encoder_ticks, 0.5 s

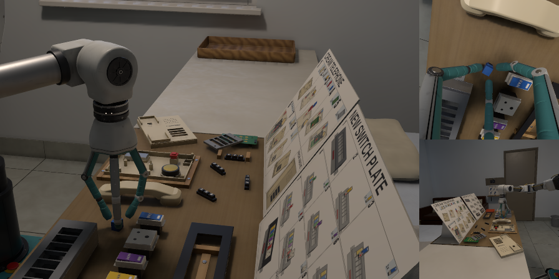R joints 75 67 -69 119 82 -95 61, 534 -335 809, 0 0 -100, 98 -19 0, 31, tips 0 -21 199, 19 11 199, -19 11 199. Torso joints 250. Camera 809 -1050 1295, -13 91 -40, 99 15 2
2905,2805,1259,3404,2984,973,2747,31,0,-21,199,19,11,199,-19,11,199,250

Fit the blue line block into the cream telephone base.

2896,2805,1255,3403,2975,982,2745,14,0,-13,199,11,6,199,-12,7,199,250
